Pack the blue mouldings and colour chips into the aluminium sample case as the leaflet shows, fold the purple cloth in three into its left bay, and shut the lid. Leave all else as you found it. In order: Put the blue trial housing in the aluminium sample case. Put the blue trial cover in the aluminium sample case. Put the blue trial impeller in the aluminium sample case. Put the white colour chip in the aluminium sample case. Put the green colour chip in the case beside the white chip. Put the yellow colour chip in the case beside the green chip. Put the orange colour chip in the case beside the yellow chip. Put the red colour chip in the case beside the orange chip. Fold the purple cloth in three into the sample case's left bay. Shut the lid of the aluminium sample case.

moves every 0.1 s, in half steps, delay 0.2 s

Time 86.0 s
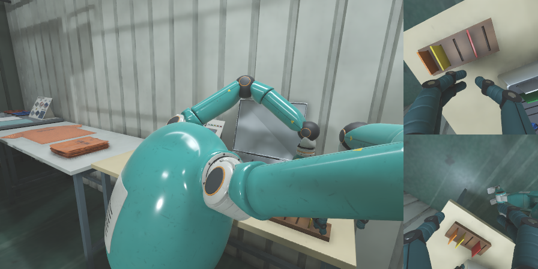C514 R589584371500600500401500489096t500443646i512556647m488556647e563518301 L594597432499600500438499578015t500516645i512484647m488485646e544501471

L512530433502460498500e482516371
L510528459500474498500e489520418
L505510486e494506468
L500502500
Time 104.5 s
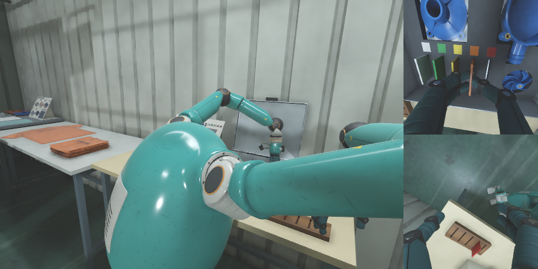C514 R589584371500600500401500489096t500443646i512556647m488556647e563517302 L593607503505599487553509585000t500508645i512493646m488493646e525516527

L498500502
L496502502
L498504502502500502500
L502504500504500506500
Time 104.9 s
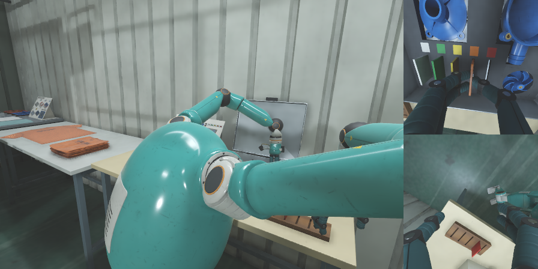C514 R589584371500600500401500489096t500443646i512556647m488556647e563517302 L593607503505599487553509585000t500509645i512494646m488493646e524516527

L504508496507500510500
L506512494509500514500
L508512496509500514500
L506510498507500512500
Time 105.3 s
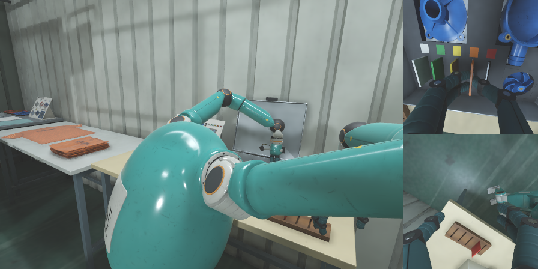C514 R589584371500600500401500489096t500443646i512556647m488556647e563517302 L593608503500600490552509585000t500509645i512494646m488493646e529517524

L504506498504500508500
hold
hold
hold
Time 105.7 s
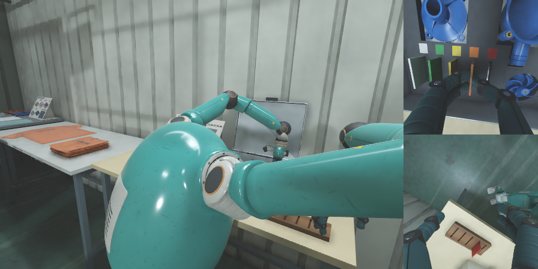C514 R589584371500600500401500489096t500443646i512556647m488556647e563517302 L594610502492600495551509585000t500509645i512494646m488493646e533519520

Lt500490496i500509497m500508497
Lt500501500i500501500m500501500
Lt500501500i500499500m500499500
Lt500502500i500497500m500497500
L500500500t500503499i500496499m500496499
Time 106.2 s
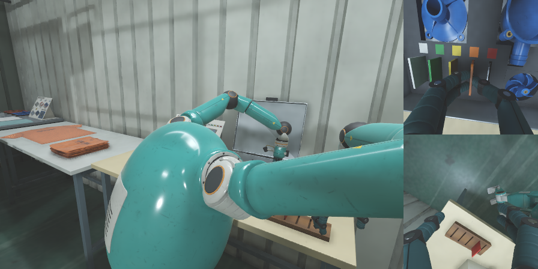C514 R589584371500600500401500489096t500443646i512556647m488556647e563517302 L594610502492600495551508585001t500510645i512493647m488492646e533519520

Lt500506500i500492500m500494500
Lt500505500i500494500
hold
Lm500498500
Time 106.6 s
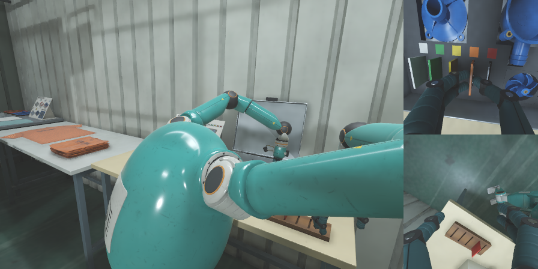C514 R589584371500600500401500489096t500443646i512556647m488556647e563517302 L594610502492600495552509585010t500515645i512488647m488488646e533519520

hold
Lm500499500
L500498500
L500484500
L500460500
L497446486500492500500
